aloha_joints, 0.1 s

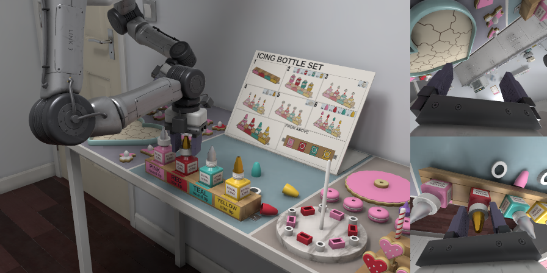R joints -5 27 -44 121 -164 98 159, 251 -138 106, 0 0 -100, 95 -32 0, 43. L joints -21 45 -30 122 75 -80 34, 114 180 140, -50 -59 -64, 19 -79 59, 94. Torso joints 692. Base. Camera 363 -1196 570, -6 92 -38, 100 6 0
[-0.372, 0.792, -0.530, 2.128, 1.307, -1.391, 0.587, 1.00, -0.079, 0.467, -0.764, 2.104, -2.869, 1.705, 2.768, 0.46, 0.692, 0.000, 0.000, 0.000]

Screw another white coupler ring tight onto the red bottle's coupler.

[-0.371, 0.792, -0.530, 2.127, 1.307, -1.391, 0.587, 1.00, -0.033, 0.507, -0.826, 2.104, -2.832, 1.686, 2.621, 0.46, 0.692, 0.000, 0.000, 0.000]
